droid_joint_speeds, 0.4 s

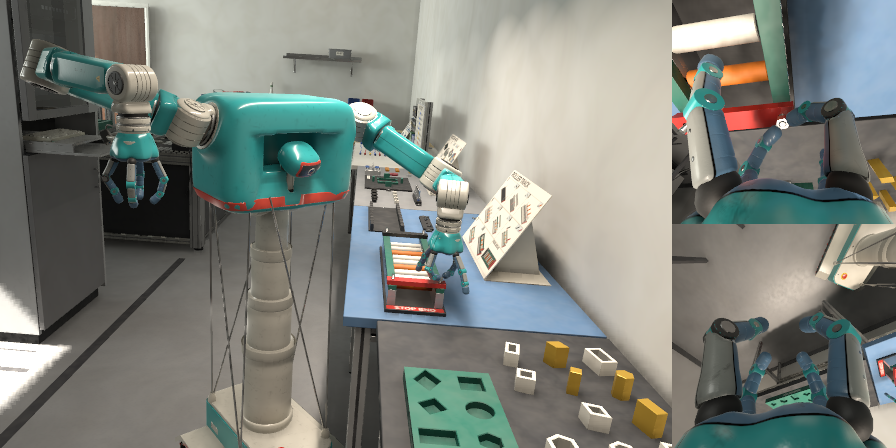R joints 66 117 -62 121 112 -85 -41, 301 -489 301, 0 0 -100, 45 89 0, 49, tips 0 -31 123, 31 0 123, 0 31 123, -31 0 123. L joints 59 30 -51 76 -117 95 136, 524 167 83, -1 -1 -100, 4 100 -1, 12, tips 0 13 110, 79 0 120, 0 -13 111, -79 0 120. Torso joints 485. Base. Camera 1328 -810 559, -75 60 -27, 61 79 6

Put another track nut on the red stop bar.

[0.00, 0.00, 0.00, 0.00, 0.00, 0.00, 0.00, 0.62, 0.000, 0.000, 0.000, 0.000, 0.000, 0.000, 0.000, 0.000, 0.000, 0.000, 0.000, 0.000, 0.00, 0.00, 0.00, 0.00, 0.00, 0.00, 0.00, 0.82, 0.000, 0.009, 0.003, 0.036, 0.000, -0.024, 0.000, -0.007, -0.001, -0.036, 0.000, -0.023, 0.000, 0.000, 0.000, 0.000]
